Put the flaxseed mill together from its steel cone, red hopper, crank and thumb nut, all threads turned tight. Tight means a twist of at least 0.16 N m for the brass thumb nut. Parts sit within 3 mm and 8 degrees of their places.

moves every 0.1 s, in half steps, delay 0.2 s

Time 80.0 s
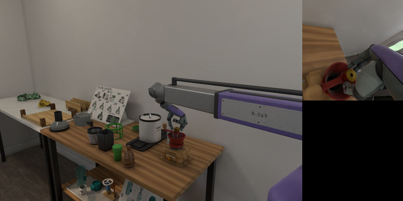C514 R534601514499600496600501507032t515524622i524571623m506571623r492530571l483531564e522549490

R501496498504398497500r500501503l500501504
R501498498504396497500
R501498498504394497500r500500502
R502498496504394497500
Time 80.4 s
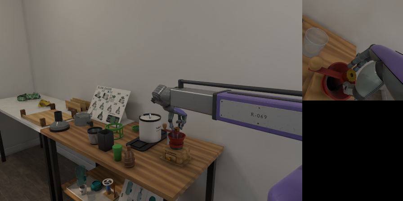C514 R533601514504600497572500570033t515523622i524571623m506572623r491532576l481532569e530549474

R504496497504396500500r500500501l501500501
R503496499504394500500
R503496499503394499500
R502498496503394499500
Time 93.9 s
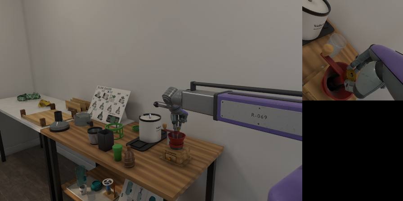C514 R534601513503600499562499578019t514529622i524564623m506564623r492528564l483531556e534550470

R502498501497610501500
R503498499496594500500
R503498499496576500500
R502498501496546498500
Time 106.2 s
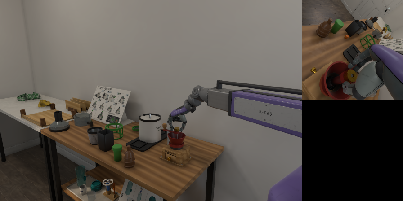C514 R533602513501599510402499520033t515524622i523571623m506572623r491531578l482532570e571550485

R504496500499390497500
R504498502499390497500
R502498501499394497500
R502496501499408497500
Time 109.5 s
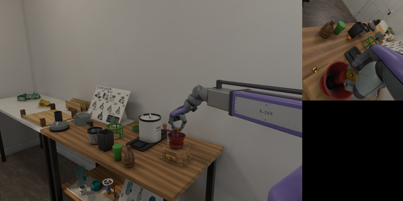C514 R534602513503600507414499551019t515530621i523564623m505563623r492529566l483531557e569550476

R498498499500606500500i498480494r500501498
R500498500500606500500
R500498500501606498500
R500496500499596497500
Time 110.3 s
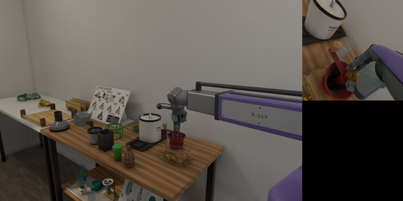C514 R533602514505600498536500593017t509530621i526561623m505563623r492529564l483531556e541550467

R503496499499560497500t514530487
R503496499498560499500
R503496499498558499500t516530486i494481493m502483492
R500496500499558497500
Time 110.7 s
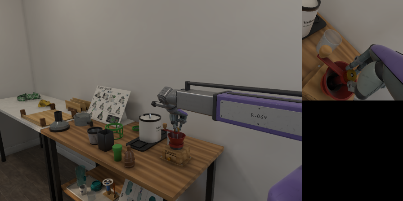C514 R534602514505600496567500574016t507531620i526562623m503561622r492529564l483531556e531550473

R501496498499560497500
R500496500500548500500t516530486m500485493
hold
Rt519530485
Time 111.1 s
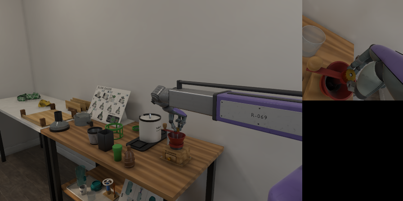C514 R534602513503600495590499543017t507531620i522563623m506561622r492529564l483531556e525550481

R497496501498502499500
hold
Rt520531485
R497496501499504502500
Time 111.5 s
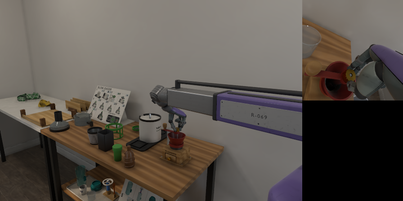C514 R534602513504600494591499541017t508531621i522563623m507562622r492529564l483531556e524550482

R497496501499520502500
R497496501499534502500t521531484
R497496501500528500500
hold
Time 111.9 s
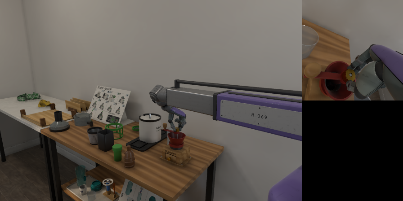C514 R534602513502600494596500530018t509530621i522564623m507562622r492529564l483531556e523550485

hold
hold
Ri499476492m499489494
R497498507499502502500t510516494i499488497m499495497
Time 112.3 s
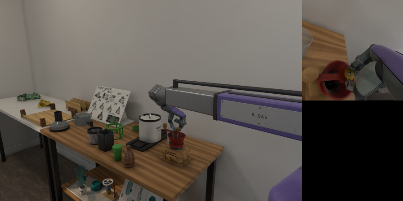C514 R534602512502600493597499525016t512531621i522565623m506559621r492529564l483531556e523550486

Rt499500500i499500500m500501500r499500500
Rt499499500i498500500r500499500
Rt501499500i499500500m501502501r501500500
R499498506500498500500t502499500i499500500r500500499
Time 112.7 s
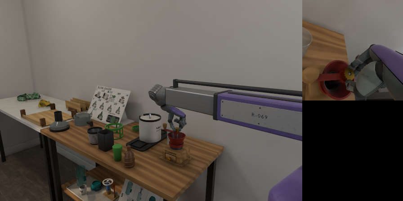C514 R534601512502600493597500524019t511530621i523567623m506560621r492529565l483531557e522550486

Ri499500500m501501500
R499500506500500500500t501495500i499504500m501505500r499500500
Rt503492500i500510499m501511500r499501505l499501504
R500482504t503490500i501510499m500515500r499501506l499500506
R503452499t502491500i502510499m500515500l500500510
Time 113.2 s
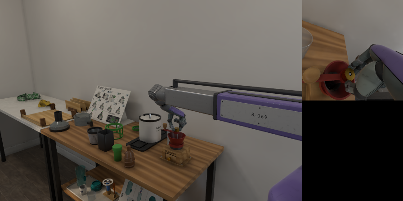C514 R534601513502600493597500523027t512526621i521570624m507565622r492529565l483531557e522550487

R504432495505494503500t501491501i502509500m500511501r500500506l500500506
R506430492512488508500t500490501i501509501m500509501r500500505l500501504
R508438488519484511500t500490500i500508500m500509500r500501503l500501502
R509454485525480512500t500490500i500509499m500509500r500501503l500501502
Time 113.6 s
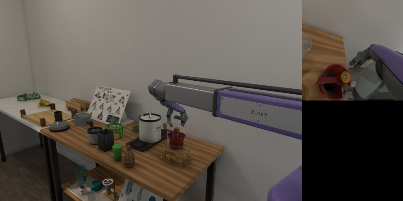C514 R534592513501600496597500526053t515514622i524583623m507582623r492530574l482531565e524540484

R509466485529478514500i500506499r500501503l500500504
R511470485531478514500i500502499
R511472485530478516500
R510472483528476515500
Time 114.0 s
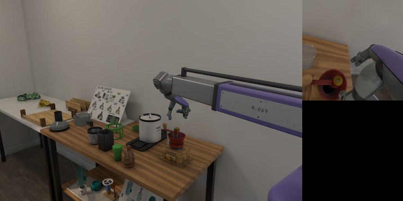C514 R535583511491599513592503540074t515503622i524593622m507592623r492531578l482532569e532534469

R509470485529476514500
R511472485529478514500
R510476489525482514500
R509482491519486511500
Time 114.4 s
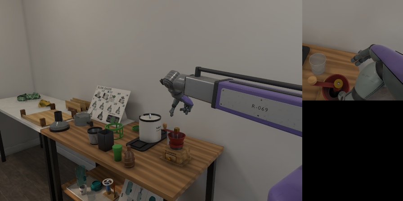C514 R536577509478593530583502555074t515503622i524592622m507592623r492531578l482532570e543533455

R505488494515490507500
R504494495
hold
hold
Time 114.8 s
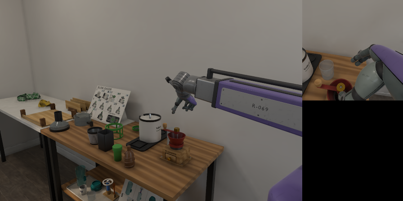C514 R537574508469587539578500563074t515503622i524592622m507592623r492531578l482532570e549534449

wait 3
R502500501
hold
R504498502
hold
hold
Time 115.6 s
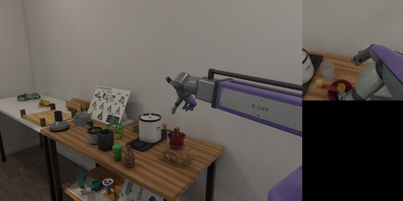C514 R537574508469587539578500563074t515503622i524592622m507592623r492531578l482532570e549534449

hold
hold
hold
hold
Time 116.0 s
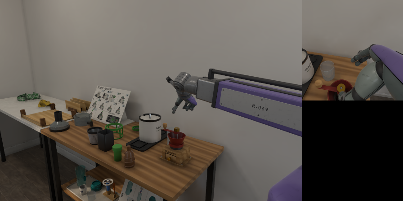C514 R537574508469587539578500563074t515503622i524592622m507592623r492531578l482532570e549534449

hold
hold
hold
hold
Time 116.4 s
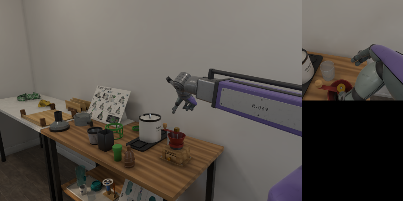C514 R537574508469587539578500563074t515503622i524592622m507592623r492531578l482532570e549534449

done
